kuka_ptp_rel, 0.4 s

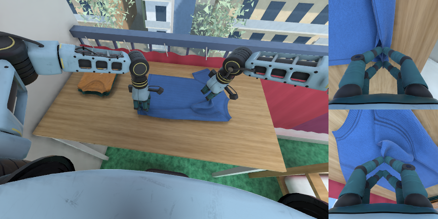R joints 98 40 -115 98 -89 59 105, 510 -142 64, 13 13 -98, -67 74 1, 0, tips 18 -5 132, 19 9 133, -19 3 133, -19 -6 132. L joints 93 39 -113 102 98 -74 60, 414 149 39, -19 0 -98, -98 0 19, 0, tips 18 6 132, 19 -9 133, -19 -8 133, -19 6 132. Torso joints 681. Base. Head 8 60. Camera 120 9 564, 49 7 -87, 14 -99 0

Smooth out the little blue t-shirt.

R: PTP_REL {A1 -2.77, A2 -1.54, A3 0.24, A4 -4.40, A5 -0.83, A6 -3.19, A7 -2.22}
L: PTP_REL {A1 -2.12, A2 -2.90, A3 0.93, A4 -7.07, A5 3.89, A6 -2.51, A7 -4.66}
